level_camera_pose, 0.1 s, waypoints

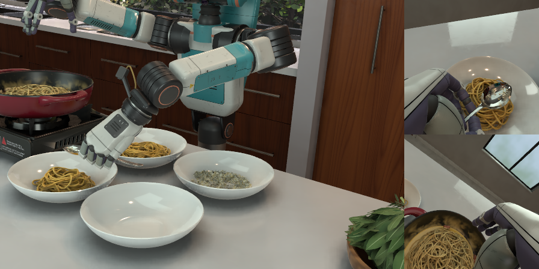R -364 183 1304, 0 100 0, -71 0 -71, 93, tips 15 -10 122, 21 103 119, 4 105 123, -13 105 119, -28 101 98. L -206 409 1019, -31 81 50, 62 -23 75, 0, tips 18 -32 104, 20 -49 107, 6 -30 90, -9 -33 100, -18 -32 71. Camera 490, 2 32 95, 100 -5 0
R409546576500600500429500429093t500500500i500500500m500500500r500500500l500500500 L449602505469581550562477575000t500500500i500500500m500500500r500500500l500500500

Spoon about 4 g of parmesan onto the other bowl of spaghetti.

R409546576500600500430500429093 L448602505469581550562477575000t499499499i501504498m499496507r501504495
